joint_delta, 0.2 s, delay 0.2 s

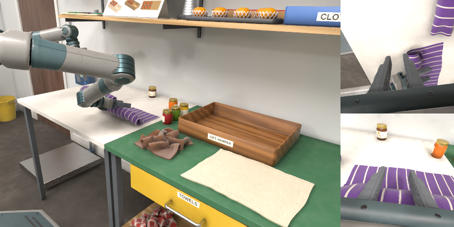R joints 78 26 -123 110 -7 -84 -59, 708 -119 49, 94 -1 -34, -1 -100 -1, 55. L joints 78 35 -73 105 90 -86 -23, 591 92 174, 0 -30 -95, 100 -2 0, 28. Torso joints 688. Base. Camera -195 -1180 529, 72 59 -36, 64 -77 3

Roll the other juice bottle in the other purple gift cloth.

R499494505457504537501500 L500500500499500500499500 B500500500
